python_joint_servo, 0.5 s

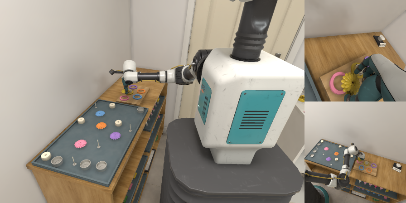R joints -1 60 90 23 -79 79, 387 -643 92, 0 0 -100, 27 -96 0, 35, tips 15 11 124, 15 79 126, 7 44 66, -10 41 59, -22 40 54. Torso joints 358. Base. Camera 234 415 650, -3 -85 -52, -100 1 4
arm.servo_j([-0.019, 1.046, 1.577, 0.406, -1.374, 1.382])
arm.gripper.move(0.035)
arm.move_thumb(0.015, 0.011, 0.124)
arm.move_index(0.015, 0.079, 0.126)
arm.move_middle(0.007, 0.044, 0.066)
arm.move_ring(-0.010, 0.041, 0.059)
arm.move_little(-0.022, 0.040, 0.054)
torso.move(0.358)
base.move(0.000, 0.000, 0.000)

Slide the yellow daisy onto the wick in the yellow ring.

arm.servo_j([0.070, 1.094, 1.261, 0.515, -1.116, 1.113])
arm.gripper.move(0.020)
arm.move_thumb(0.015, 0.017, 0.124)
arm.move_index(0.016, 0.073, 0.125)
arm.move_little(-0.021, 0.040, 0.054)
